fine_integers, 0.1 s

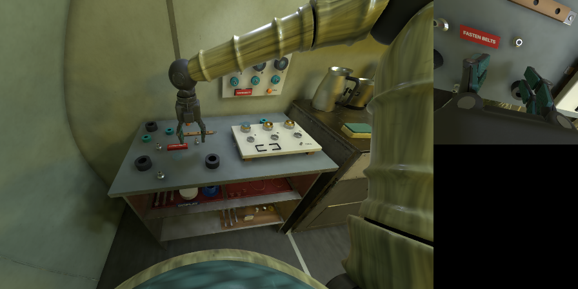R 607 21 87, 0 0 -100, 0 -100 0, 70. Base. Head -8 40. Camera 134 -12 438, 76 -11 -64, -14 -99 0
60702,2111,8658,31385,-7,-28,7003,0,0,0,-1385,6996

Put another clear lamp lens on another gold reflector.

59402,6414,7740,31459,7,-23,7005,2,1,3,-1388,6994
